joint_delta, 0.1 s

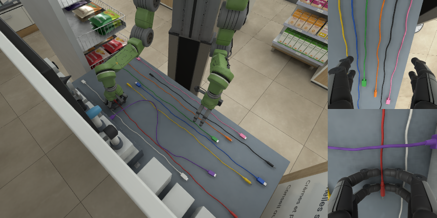R joints 4 -2 15 86 138 122 157, 453 -226 -3, 0 0 -100, 91 -41 0, 5, tips 19 -11 130, 18 10 130, -18 12 131, -18 -12 131. L joints 9 -5 -8 129 114 155 90, 350 238 68, 0 0 -100, -96 26 0, 126, tips 18 74 147, 18 -74 147, -18 -74 147, -18 74 147. Torso joints 835. Base. Camera 843 216 821, -48 -20 -85, -39 92 1

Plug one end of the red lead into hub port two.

R500501498498502497501495t500504500i500495500m500501500r500499500 L500501500499499502499500i500500500 B500500500
